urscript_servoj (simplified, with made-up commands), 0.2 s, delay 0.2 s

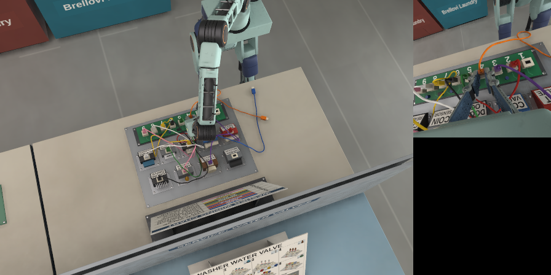R joints 41 59 16 72 -30 86 -16, 385 -325 61, -59 0 -81, 2 100 -1, 15. Torso joints 391. Base. Camera 1027 -538 1550, -34 15 -93, 34 94 3
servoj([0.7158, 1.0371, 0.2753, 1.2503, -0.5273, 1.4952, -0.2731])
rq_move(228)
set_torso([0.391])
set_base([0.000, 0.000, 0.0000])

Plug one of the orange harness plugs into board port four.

servoj([0.7156, 1.0534, 0.2726, 1.2451, -0.5274, 1.4820, -0.2726])
rq_move(255)
